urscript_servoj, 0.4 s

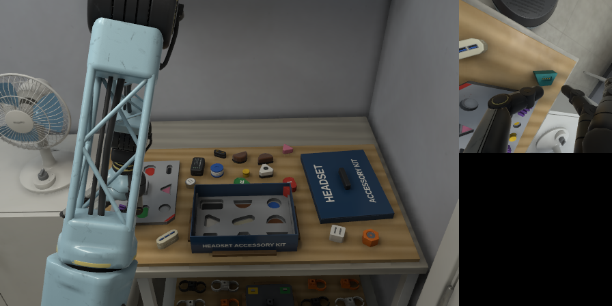R joints 34 33 29 126 1 30 -108, 558 -17 72, -4 27 -96, -14 95 27, 37, tips 0 3 167, 30 126 156, 0 63 180, -30 126 155. Torso joints 534. Base. Camera -302 -151 943, 77 -15 -63, -22 -98 -3
servoj([0.6011, 0.5680, 0.4975, 2.1932, 0.0131, 0.5197, -1.8907])
rq_move(193)
set_thumb([0.000, 0.003, 0.167])
set_index([0.030, 0.126, 0.156])
set_middle([0.000, 0.063, 0.180])
set_ring([-0.030, 0.126, 0.155])
set_torso([0.534])
set_base([0.000, 0.000, 0.0000])

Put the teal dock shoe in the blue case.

servoj([0.5863, 0.6135, 0.4775, 2.1943, -0.0062, 0.4747, -1.8868])
rq_move(182)
set_thumb([0.000, 0.004, 0.166])
set_middle([0.000, 0.070, 0.178])
set_base([0.000, 0.000, 0.0002])
